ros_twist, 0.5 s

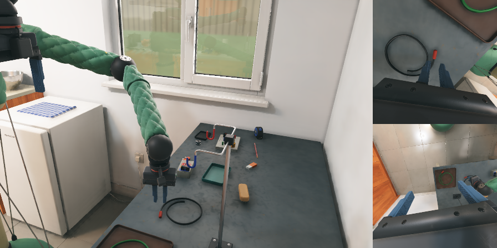R 691 -293 1348, 0 0 -100, 0 100 0, 110. L 891 7 892, -1 0 -100, -98 -18 1, 22. Camera 1166 -723 1511, -22 90 -38, 97 25 2

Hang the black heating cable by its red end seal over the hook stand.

right_twist: {linear: {x: -0.001, y: 0.000, z: 0.000}, angular: {x: 0.00, y: 0.00, z: 0.00}}
right_gripper: {position: 0.110}
left_twist: {linear: {x: 0.004, y: -0.022, z: -0.036}, angular: {x: 0.00, y: 0.00, z: 0.09}}
left_gripper: {position: 0.022}
